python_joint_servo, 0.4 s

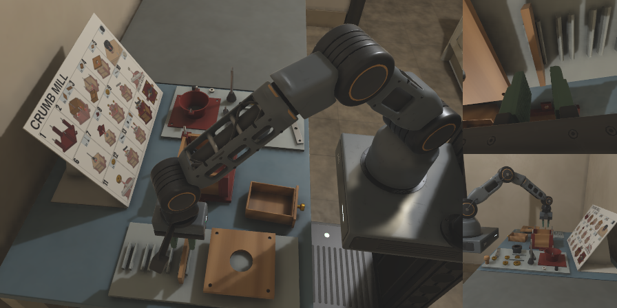R joints -30 43 82 0 55 -62, 528 265 81, 1 0 -100, 100 3 1, 26. Torso joints 520. Base. Camera 398 614 782, 7 -64 -77, -99 -12 2
arm.servo_j([-0.516, 0.747, 1.426, -0.003, 0.964, -1.080])
arm.gripper.move(0.026)
torso.move(0.520)
base.move(0.000, 0.000, 0.000)

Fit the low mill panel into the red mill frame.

arm.servo_j([-0.550, 0.844, 1.384, -0.003, 0.908, -1.046])
